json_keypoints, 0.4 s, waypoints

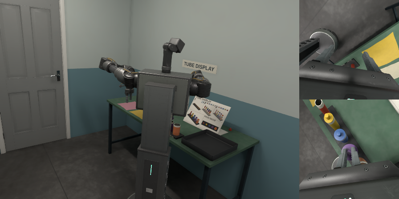R 376 -28 960, 39 23 -89, 50 -86 0, 14. L 431 400 1032, 0 0 -100, 100 1 0, 88. Base. Camera -1347 -240 1636, 93 23 -30, 26 -96 7
{"right": {"points": [329.3, -54.6, 1067.2, 367.8, -12.6, 960.2, 385.1, -42.4, 960.2]}, "left": {"points": [430.9, 400.9, 1152.1, 485.2, 400.8, 1032.2, 376.9, 400.2, 1032.1]}, "base": [0.0, 0.0, 0.000]}

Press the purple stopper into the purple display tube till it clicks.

{"right": {"points": [329.7, -55.7, 1055.5, 369.8, -16.6, 948.5, 383.9, -40.8, 948.6]}, "left": {"points": [430.8, 400.5, 1151.5, 485.0, 400.5, 1031.5, 376.6, 399.9, 1031.5]}}
